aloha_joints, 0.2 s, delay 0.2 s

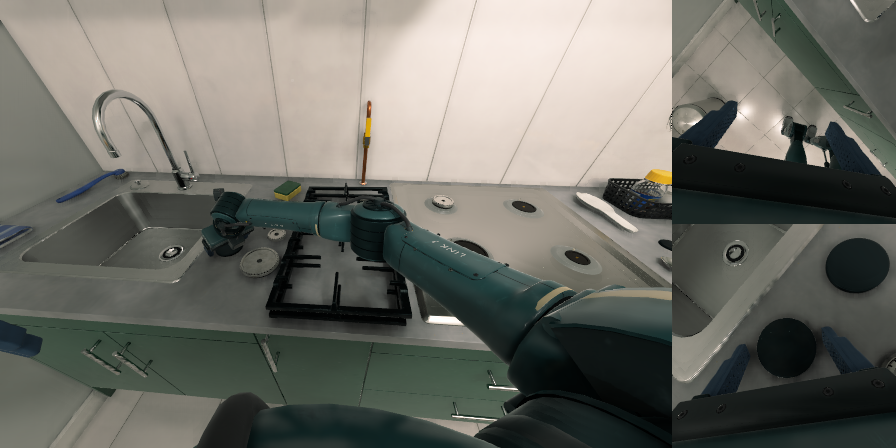R joints 77 -3 -86 51 -122 54 36, 652 90 20, 52 26 -81, 43 -90 -1, 90. L joints 86 83 -64 132 -87 100 57, 344 331 174, 21 4 -98, 14 -99 -1, 110. Torso joints 411. Base. Head -21 38. Camera 110 -30 452, 74 -28 -62, -35 -94 0
[1.494, 1.446, -1.125, 2.311, -1.516, 1.746, 0.998, 1.00, 1.347, -0.052, -1.510, 0.887, -2.133, 0.947, 0.624, 0.82, 0.411, 0.000, 0.000, 0.000, -0.361, 0.664]

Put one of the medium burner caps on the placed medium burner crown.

[1.493, 1.444, -1.126, 2.309, -1.517, 1.746, 0.997, 1.00, 1.334, -0.058, -1.515, 0.871, -2.138, 0.932, 0.620, 0.82, 0.411, 0.000, 0.000, 0.000, -0.362, 0.664]
